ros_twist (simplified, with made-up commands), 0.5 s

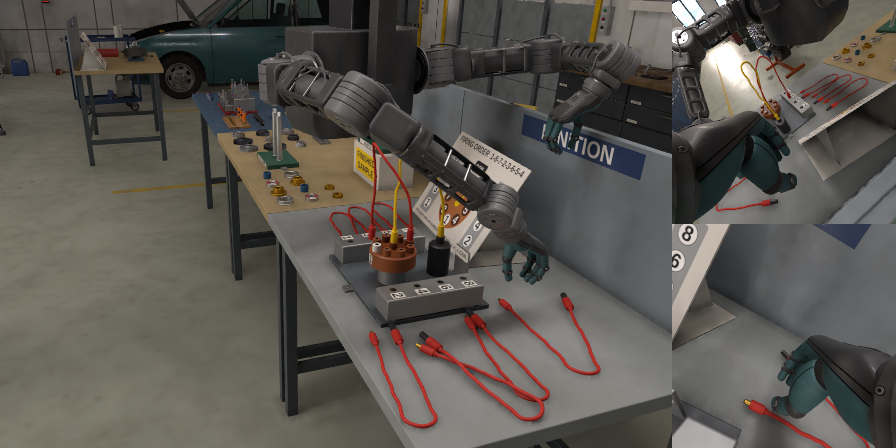R 540 79 894, -12 4 -99, 27 96 0, 25, tips 15 27 124, 21 66 125, 4 67 125, -12 68 121. L 436 319 1140, -5 19 -98, 42 89 15, 28, tips 15 -25 125, 21 -69 126, 4 -68 126, -12 -68 122. Base. Camera 1257 -915 1500, -76 52 -39, 56 83 2

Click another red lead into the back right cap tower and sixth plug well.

right_twist: {linear: {x: -0.011, y: -0.013, z: -0.078}, angular: {x: 0.00, y: 0.00, z: 0.00}}
right_gripper: {position: 0.026}
right_thumb: {thumb_x: 0.000, thumb_y: 0.000, thumb_z: 0.000}
right_index: {index_x: 0.000, index_y: 0.000, index_z: 0.000}
right_middle: {middle_x: 0.000, middle_y: 0.000, middle_z: 0.000}
right_ring: {ring_x: 0.000, ring_y: 0.000, ring_z: 0.000}
left_twist: {linear: {x: -0.009, y: -0.021, z: -0.049}, angular: {x: 0.00, y: 0.02, z: 0.00}}
left_gripper: {position: 0.028}
left_thumb: {thumb_x: 0.000, thumb_y: 0.000, thumb_z: 0.000}
left_index: {index_x: 0.000, index_y: 0.000, index_z: 0.000}
left_middle: {middle_x: 0.000, middle_y: 0.000, middle_z: 0.000}
left_ring: {ring_x: 0.000, ring_y: 0.000, ring_z: 0.000}
cmd_vel: {linear: {x: 0.000, y: 0.000}, angular: {z: 0.000}}
